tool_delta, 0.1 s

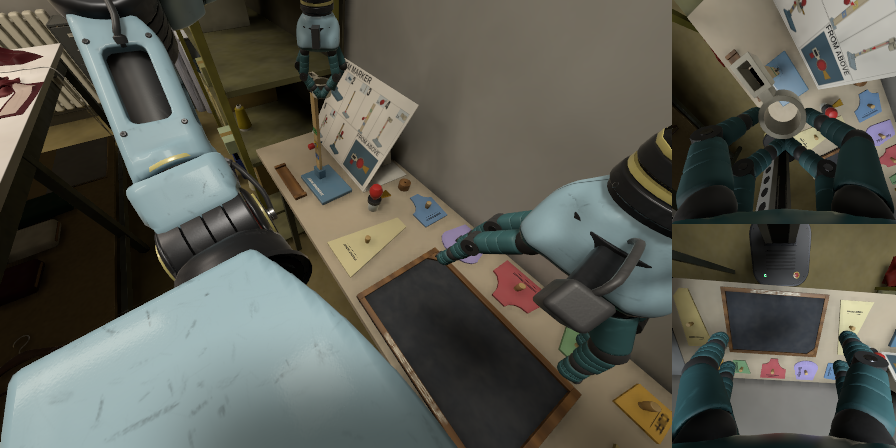R 176 222 78, 0 100 0, -58 0 82, 112, tips 19 -66 131, 19 66 131, -19 66 131, -19 -66 131. L -35 230 565, 0 100 6, 100 1 -6, 38, tips 19 26 130, 19 -29 131, -19 -3 130, -19 6 130. Base. Camera 562, 0 80 60, 100 0 0

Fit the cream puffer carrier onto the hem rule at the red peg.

R500500500500500500500 L500500509500500500485t500476491i500539483m500533474r500468476 B500500500
